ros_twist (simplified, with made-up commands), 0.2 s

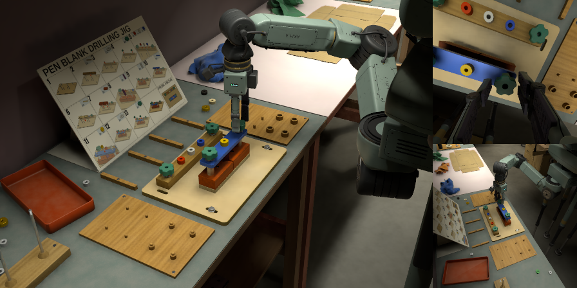R 615 -66 978, 0 0 -100, 33 -95 0, 45. Base. Camera 58 920 1668, 44 -70 -56, -86 -52 -3

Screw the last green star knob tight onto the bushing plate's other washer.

twist: {linear: {x: -0.002, y: -0.003, z: -0.002}, angular: {x: 0.01, y: 0.00, z: 2.10}}
gripper: {position: 0.045}
cmd_vel: {linear: {x: 0.000, y: 0.000}, angular: {z: 0.00}}
